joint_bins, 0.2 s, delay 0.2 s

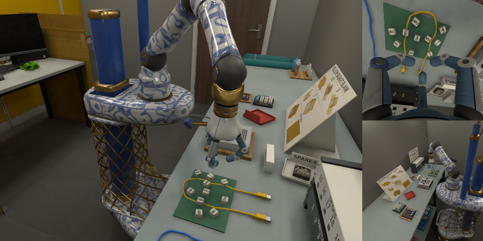R joints 26 42 -29 87 23 57 -136, 431 -368 118, 1 0 -100, 26 97 1, 34, tips 0 -25 132, 21 12 133, -21 12 133. Torso joints 548. Base. Camera 492 -889 521, -28 83 -48, 94 33 2

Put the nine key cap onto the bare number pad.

126 135 116 120 139 134 148 61 128 128 128 128 128 128 128 128 128 128 128 128 128
